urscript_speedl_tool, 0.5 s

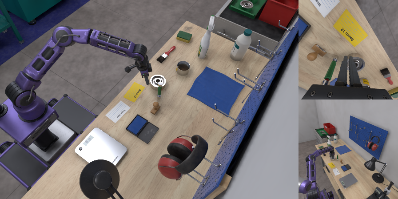R 23 1081 812, 18 98 3, -17 0 98, 5. Camera 1174, 3 84 54, 100 -3 0

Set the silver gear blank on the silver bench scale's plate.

speedl(in_tool([-0.112, 0.064, 0.012, -0.03, 0.11, -0.21]), a=5)
rq_move(108)
